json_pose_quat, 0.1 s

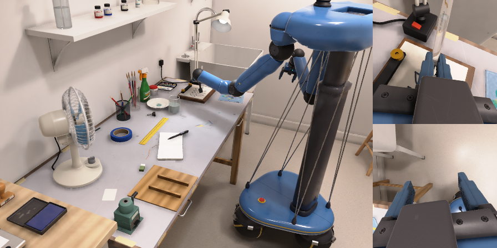R 364 -410 861, 36 -24 -90, -80 -57 -16, 80. L 755 43 838, 53 -66 -53, -78 -63 0, 10. Base. Camera -696 1563 1660, 63 -61 -48, -68 -73 2
{"right": {"position": [0.364, -0.410, 0.861], "rotation": [0.023, 0.859, -0.461, 0.221], "gripper": 0.080}, "left": {"position": [0.755, 0.043, 0.838], "rotation": [0.209, 0.789, -0.377, 0.438], "gripper": 0.010}, "base": [0.000, 0.000, 0.000]}

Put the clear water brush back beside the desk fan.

{"left": {"position": [0.755, 0.044, 0.834], "rotation": [0.192, 0.803, -0.344, 0.447], "gripper": 0.000}}
